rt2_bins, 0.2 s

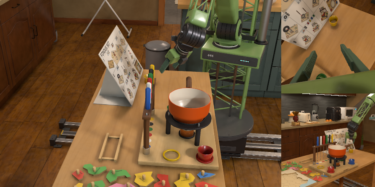R 753 -142 176, -25 -50 -83, -89 45 0, 74. Base. Camera 2196 350 885, -80 -35 -49, -40 92 0

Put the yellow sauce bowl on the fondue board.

0 98 97 107 128 128 128 73 128 128 128
